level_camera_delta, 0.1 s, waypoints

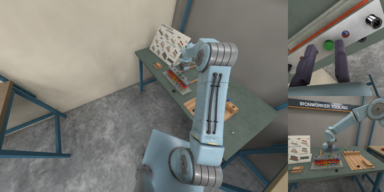R 329 554 586, 21 98 2, 13 -1 -99, 33. Camera 700, 0 84 54, 100 0 0

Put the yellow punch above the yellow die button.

R520499492500498500500
